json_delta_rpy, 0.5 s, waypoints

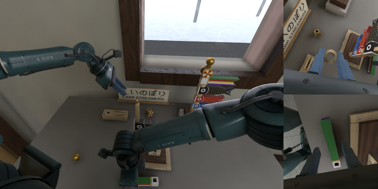R 258 142 72, 3 -5 -100, 90 43 0, 48. L 477 302 253, 31 -48 -82, -85 -53 -1, 27. Base. Camera 106 37 595, 70 34 -63, 43 -90 0

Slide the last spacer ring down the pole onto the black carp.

{"right": {"position": {"x": 0.2, "y": -0.2, "z": 0.1}}, "left": {"position": {"x": -67.2, "y": -60.7, "z": 91.7}, "rotation": {"roll": 0.0, "pitch": 0.2, "yaw": -10.9}, "grip": 0.00}}
